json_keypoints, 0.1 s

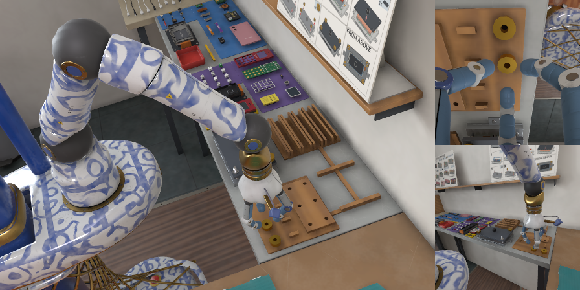R 398 -272 902, 0 0 -100, -80 61 -1, 34, tips 0 -25 146, 21 12 146, -22 12 147. Base. Camera 189 -841 1695, 18 72 -68, 91 -38 -17
{"arm": {"points": [397.7, -271.9, 1021.8, 419.5, -288.7, 902.0, 376.9, -256.3, 901.6], "thumb": [0.0, -24.9, 146.2], "index": [21.4, 12.2, 146.5], "middle": [-21.6, 12.0, 146.7]}, "base": [0.0, 0.0, 0.000]}

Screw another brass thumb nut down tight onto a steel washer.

{"arm": {"points": [398.0, -270.0, 1017.1, 420.3, -287.7, 897.5, 377.8, -255.2, 896.8], "thumb": [0.0, -24.7, 146.0], "index": [21.7, 12.1, 146.5], "middle": [-21.5, 12.1, 146.8]}}
